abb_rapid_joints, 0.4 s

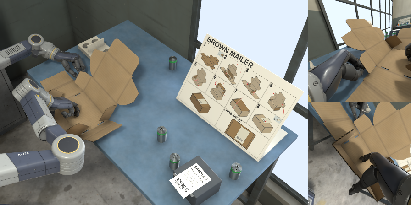R joints 13 79 -89 93 48 -90 67, 482 -4 824, -10 -20 -97, 98 15 -14, 96, tips 15 -13 123, 23 106 124, 6 106 125, -10 40 66, -21 39 60. L joints 30 61 -49 36 111 -66 -55, 668 161 825, 0 -64 -77, -74 52 -43, 0, tips 15 -41 123, 23 -50 125, 6 -49 124, -10 -41 60, -21 -40 54. Torso joints 473. Base. Camera 185 -862 1864, 45 49 -75, 74 -67 0
T_ROB_R: MoveAbsJ [12.9,78.6,-89.4,93.5,47.9,-90.0,67.0], vmax, fine, tool0;
T_ROB_R: g_MoveTo 96.0;
T_ROB_R: Set_thumb [15.2,-13.0,122.7];
T_ROB_R: Set_index [23.3,106.0,124.2];
T_ROB_R: Set_middle [5.5,106.2,125.0];
T_ROB_R: Set_ring [-9.6,39.8,66.3];
T_ROB_R: Set_little [-20.8,38.7,60.0];
T_ROB_L: MoveAbsJ [30.3,60.6,-49.2,35.5,110.5,-66.1,-54.6], vmax, fine, tool0;
T_ROB_L: g_MoveTo 0.0;
T_ROB_L: Set_thumb [14.9,-41.4,122.5];
T_ROB_L: Set_index [23.4,-49.6,125.3];
T_ROB_L: Set_middle [5.6,-49.0,124.3];
T_ROB_L: Set_ring [-9.7,-41.4,60.1];
T_ROB_L: Set_little [-21.5,-40.0,54.5];
Set_torso [472.8];
Set_base [0.0,0.0,0.0];

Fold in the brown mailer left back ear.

T_ROB_R: MoveAbsJ [12.8,78.1,-89.4,92.4,49.5,-89.6,65.6], vmax, fine, tool0;
T_ROB_R: g_MoveTo 89.3;
T_ROB_R: Set_thumb [15.0,-12.1,123.3];
T_ROB_R: Set_index [23.6,109.3,122.7];
T_ROB_R: Set_middle [8.6,100.4,126.8];
T_ROB_R: Set_ring [-9.7,39.7,66.2];
T_ROB_R: Set_little [-20.6,38.6,60.0];
T_ROB_L: MoveAbsJ [37.8,56.3,-52.7,53.6,106.3,-67.4,-49.9], vmax, fine, tool0;
T_ROB_L: g_MoveTo 0.3;
T_ROB_L: Set_thumb [14.4,-43.1,121.9];
T_ROB_L: Set_index [23.6,-49.1,124.5];
T_ROB_L: Set_middle [5.4,-49.6,124.6];
T_ROB_L: Set_ring [-10.6,-41.9,59.4];
T_ROB_L: Set_little [-21.1,-40.7,53.8];
Set_base [0.0,-0.1,0.0];
